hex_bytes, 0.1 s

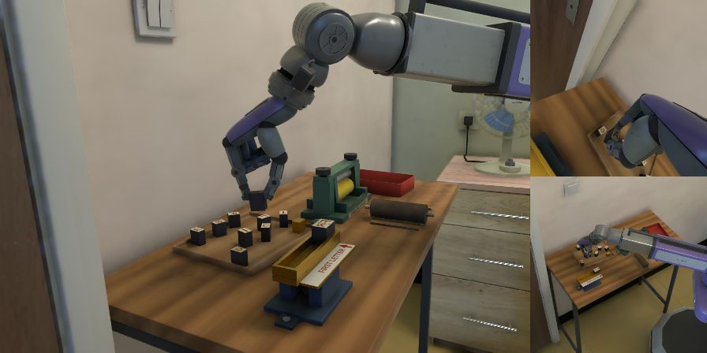R -20 162 579, 8 100 -2, -96 8 26, 1, tips 15 31 121, 16 63 122, 7 32 74, -8 28 67, -17 30 58. Base. Camera 285, -1 24 97, 100 4 0

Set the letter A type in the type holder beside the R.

85F71382583A82B8C9FFF8008008008008008008018067ED8018057F4800800800800800800
